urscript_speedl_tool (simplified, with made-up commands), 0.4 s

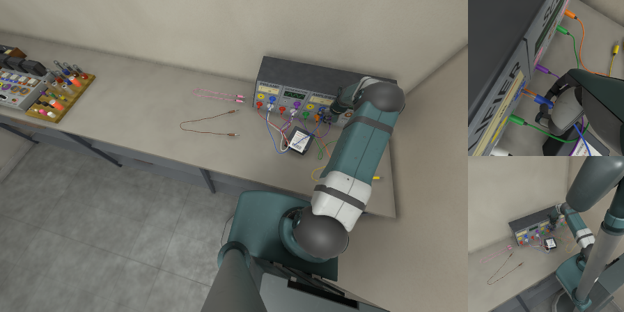R 476 804 596, -46 78 42, 74 60 -31, 2, tips 18 34 106, 18 57 108, 6 45 62. Base. Camera 1756, 0 91 41, 100 0 0

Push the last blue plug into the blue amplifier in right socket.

speedl(in_tool([-0.016, 0.000, -0.005, 0.00, 0.00, 0.00]), a=5)
rq_move(255)
set_thumb([0.000, 0.000, 0.000])
set_index([0.000, 0.000, 0.000])
set_middle([0.000, 0.000, 0.000])
set_base([0.000, 0.000, 0.000])
